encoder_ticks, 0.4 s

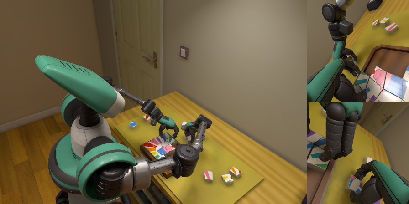R joints 81 5 -88 49 106 -54 -48, 571 99 42, 1 0 -100, 14 99 0, 38, tips 15 21 124, 23 73 125, 6 73 125, -10 40 66, -21 39 59. L joints 78 61 -84 129 49 -64 54, 435 117 95, 0 0 -100, -93 36 0, 50, tips 15 -15 124, 23 -80 125, 7 -80 125, -10 -40 66, -21 -39 60. Torso joints 284. Base. Camera -35 -703 947, 35 76 -55, 90 -43 -2
2974,2102,1047,2608,3250,1437,1506,38,15,21,124,23,73,125,6,73,125,-10,40,66,-21,39,59,2932,2741,1089,3520,2602,1319,2665,50,15,-15,124,23,-80,125,7,-80,125,-10,-40,66,-21,-39,60,284,0,0,2048

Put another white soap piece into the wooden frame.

2972,2099,1048,2602,3249,1437,1503,19,16,27,124,23,70,125,6,70,125,-10,40,61,-21,40,55,2956,2794,1118,3268,3011,1482,2013,50,15,-15,124,23,-80,125,7,-80,125,-10,-40,66,-21,-39,60,284,0,0,2048
